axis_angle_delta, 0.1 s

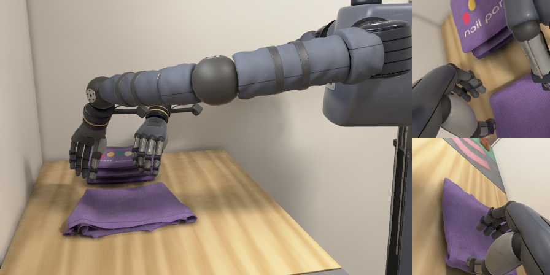R 562 46 871, 11 25 -96, -5 97 25, 44, tips 15 17 124, 21 76 125, 4 76 125, -12 76 121, -28 79 109. L 712 87 871, 13 26 -96, -43 88 18, 44, tips 15 -17 124, 21 -76 125, 4 -76 125, -12 -77 122, -28 -79 109. Base. Camera 349 1184 1226, 7 -97 -23, -100 -7 -2

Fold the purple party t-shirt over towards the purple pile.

right position: -1.5 2.4 1.4; rotation: -0.98 -0.15 0.09 3.2; gripper: 4.4; thumb: 0.0 0.0 0.0; index: 0.0 0.1 0.0; middle: 0.0 0.0 0.0; ring: 0.0 0.0 0.0; little: 0.0 0.0 0.0
left position: -0.1 2.8 1.4; rotation: -0.97 -0.06 0.23 3.3; gripper: 4.4; thumb: 0.0 0.0 0.0; index: 0.0 0.0 0.0; middle: 0.0 0.1 0.0; ring: -0.1 0.0 0.0; little: 0.0 0.0 0.0
base: 0.0 0.0 0.0
